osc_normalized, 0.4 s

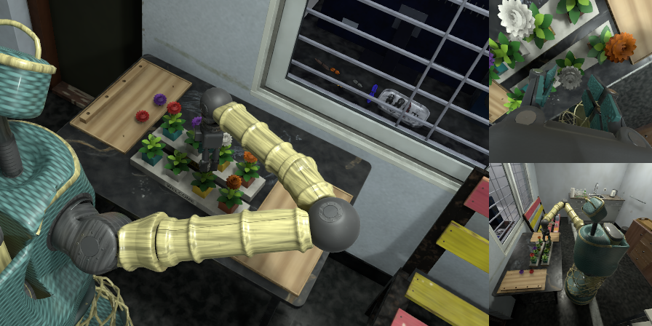R 519 -239 201, 0 0 -100, -80 -60 0, 57. Base. Camera -382 -664 1428, 60 20 -77, 48 -86 15

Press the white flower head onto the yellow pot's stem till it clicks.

[0.002, 0.001, 0.010, 0.000, 0.000, 0.000, 0.69, 0.000, 0.000, 0.000]
